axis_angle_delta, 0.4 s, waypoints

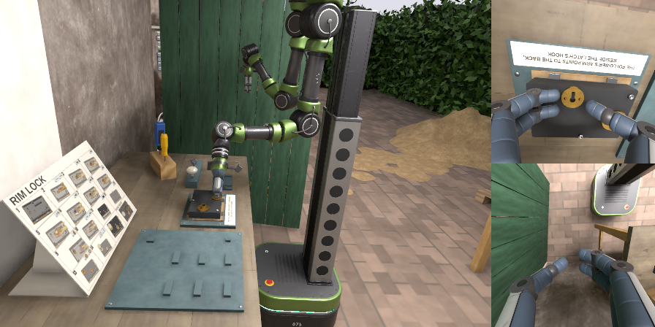R 325 -469 303, -1 0 -100, -8 100 0, 16, tips 0 -17 146, 12 16 147, -12 16 146. L 421 419 48, 4 6 -100, -4 100 6, 33, tips 0 25 129, 12 -25 131, -12 -25 131. Base. Camera 339 1507 616, -2 -93 -37, -100 -1 6

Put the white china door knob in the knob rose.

right position: 0.0 0.0 0.0; rotation: 0.90 0.44 0.01 0.1; gripper: 1.6; thumb: 0.0 0.0 0.0; index: 0.0 0.0 0.0; middle: 0.0 -0.1 0.0
left position: 0.0 0.0 3.6; gripper: 3.4; thumb: 0.0 0.1 0.1; index: 0.0 0.0 0.0; middle: 0.0 -0.1 0.0
base: 0.0 0.0 0.0
